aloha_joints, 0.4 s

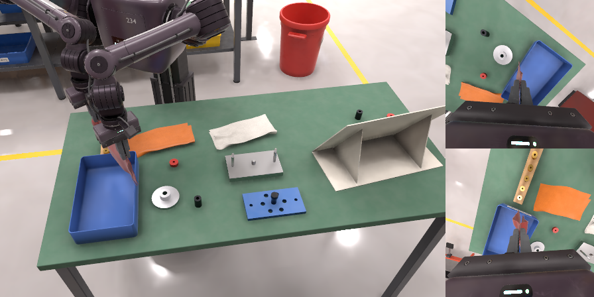R joints 125 7 -107 101 -70 32 126, 411 34 1103, 0 0 -100, -85 52 0, 3. L joints 131 33 -128 96 -73 31 25, 515 207 1103, 1 1 -100, 85 -52 0, 2. Torso joints 778. Base. Camera 1079 758 1872, -64 -28 -72, -39 92 -1
[2.280, 0.582, -2.238, 1.681, -1.276, 0.534, 0.431, 0.02, 2.186, 0.126, -1.875, 1.765, -1.229, 0.555, 2.193, 0.02, 0.778, 0.000, 0.000, 0.000]

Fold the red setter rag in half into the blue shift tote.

[2.265, 0.517, -2.282, 1.585, -1.254, 0.536, 0.241, 0.00, 2.176, 0.043, -1.867, 1.689, -1.227, 0.569, 2.364, 0.02, 0.778, 0.000, 0.000, 0.000]
